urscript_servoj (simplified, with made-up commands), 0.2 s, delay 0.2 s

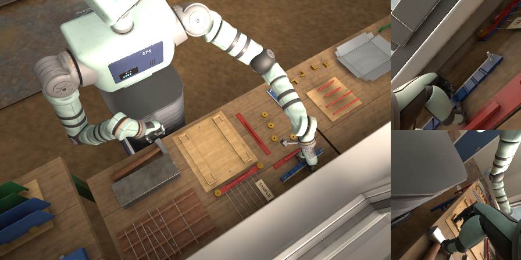R joints 12 15 -29 144 84 -126 3, 277 -48 71, 18 2 -98, -9 100 0, 29, tips 12 11 105, 12 68 106, 5 37 62. L joints 49 50 -31 61 64 -55 31, 659 401 -7, 1 0 -100, -100 -6 -1, 11, tips 14 -22 90, 15 -55 91, 5 -37 62. Torso joints 177. Base. Camera 708 -135 1001, -37 22 -90, 52 85 0
right: servoj([0.2069, 0.2558, -0.5024, 2.5139, 1.4581, -2.2060, 0.0440])
right: rq_move(163)
right: set_thumb([0.012, 0.011, 0.105])
right: set_index([0.012, 0.068, 0.106])
right: set_middle([0.005, 0.037, 0.062])
left: servoj([0.8530, 0.8732, -0.5494, 1.0689, 1.1220, -0.9559, 0.5484])
left: rq_move(221)
left: set_thumb([0.014, -0.022, 0.090])
left: set_index([0.015, -0.055, 0.091])
left: set_middle([0.005, -0.037, 0.062])
set_torso([0.177])
set_base([0.000, 0.000, 0.0000])

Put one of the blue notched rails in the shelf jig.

right: rq_move(164)
right: set_index([0.012, 0.067, 0.106])
right: set_middle([0.005, 0.037, 0.061])
left: servoj([0.8438, 0.8863, -0.5455, 1.0966, 1.1238, -0.9692, 0.5651])
left: rq_move(255)
left: set_thumb([0.014, -0.029, 0.088])
left: set_index([0.016, -0.048, 0.088])
left: set_middle([0.005, -0.037, 0.058])
